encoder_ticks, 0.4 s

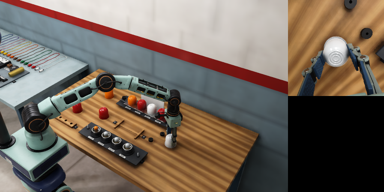R joints 27 68 -31 52 31 67 -16, 537 -433 53, 0 0 -100, 61 79 0, 57. Torso joints 439. Base. Camera -475 -1001 1190, 65 48 -59, 59 -81 -1
2361,2819,1691,2640,2406,2815,1862,57,439,0,0,2048

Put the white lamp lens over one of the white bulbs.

2289,2685,1653,2823,2395,2824,1833,47,438,0,0,2048
